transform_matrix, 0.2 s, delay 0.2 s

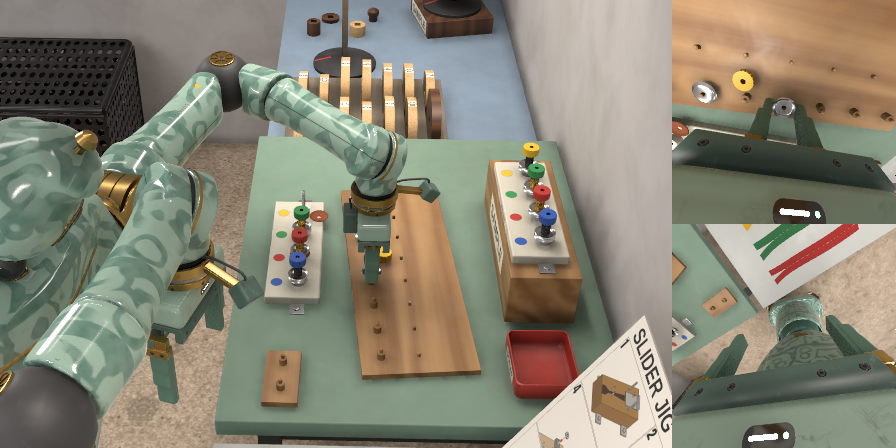R 348 32 231, 0 0 -100, 0 -100 0, 110. L 432 461 41, 0 0 -100, 31 -95 0, 31. Base. Camera 746 -656 1014, -25 75 -61, 95 32 1
right matrix: 1.000 0.000 -0.001 0.348 0.000 -1.000 0.000 0.032 -0.001 0.000 -1.000 0.231; gripper: 0.110
left matrix: 0.951 0.310 -0.005 0.432 0.310 -0.951 -0.005 0.461 -0.006 0.003 -1.000 0.041; gripper: 0.031
base: 0.000 0.000 0.000

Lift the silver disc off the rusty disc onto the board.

left matrix: 0.951 0.310 -0.005 0.433 0.310 -0.951 -0.005 0.461 -0.006 0.003 -1.000 0.033; gripper: 0.015
